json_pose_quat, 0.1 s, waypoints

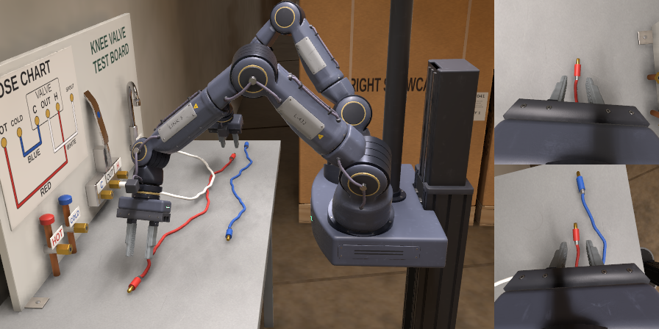R 452 -384 71, -6 -45 -89, -99 12 0, 36. L 566 328 70, 8 46 -88, 98 -18 0, 36. Base. Camera 202 1351 701, 10 -92 -38, -99 -10 -3
{"right": {"position": [0.452, -0.384, 0.071], "rotation": [0.174, 0.644, -0.729, 0.152], "gripper": 0.036}, "left": {"position": [0.566, 0.328, 0.070], "rotation": [0.157, -0.746, -0.620, -0.186], "gripper": 0.036}, "base": [0.000, 0.000, 0.000]}

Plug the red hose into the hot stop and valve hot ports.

{"right": {"position": [0.451, -0.391, 0.056]}, "left": {"position": [0.567, 0.335, 0.055], "rotation": [0.156, -0.748, -0.617, -0.188]}}
